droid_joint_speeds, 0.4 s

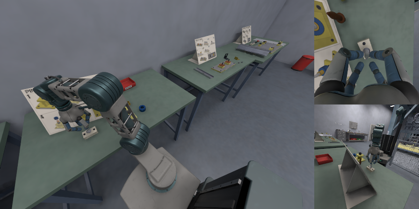R joints 0 -24 8 101 0 71 -81, 546 149 99, 0 0 -100, -27 96 0, 29, tips 0 -24 158, 24 0 157, 0 24 157, -25 0 157. Torso joints 515. Base. Camera -5 104 628, 47 -51 -72, -74 -68 0

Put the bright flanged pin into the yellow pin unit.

[0.02, -0.03, 0.08, 0.19, 0.00, -0.26, 0.01, 0.93, 0.000, 0.015, 0.000, -0.014, 0.000, -0.001, 0.000, -0.011, 0.000, 0.011, 0.000, 0.000, 0.000, 0.000, 0.000, 0.000]
